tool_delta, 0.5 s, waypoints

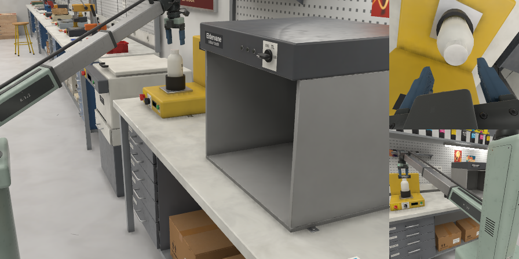R -99 318 2332, 6 100 5, -82 2 58, 70. Camera 662, 0 32 95, 100 1 0

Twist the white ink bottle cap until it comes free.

R491511508498508499500
